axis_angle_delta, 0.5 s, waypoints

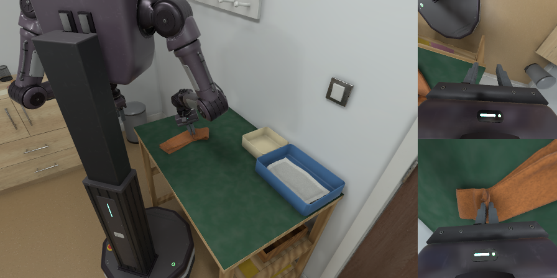R 350 -172 31, 11 -23 -97, -42 87 -26, 5. L 294 204 98, 8 0 -100, 46 89 4, 41. Base. Camera -657 -533 803, 77 21 -61, 26 -96 1

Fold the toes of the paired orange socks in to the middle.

right position: 0.0 0.2 0.1; rotation: -0.47 -0.10 0.88 0.1; gripper: 4.0
left position: 0.0 0.0 0.0
base: 0.0 0.0 0.0
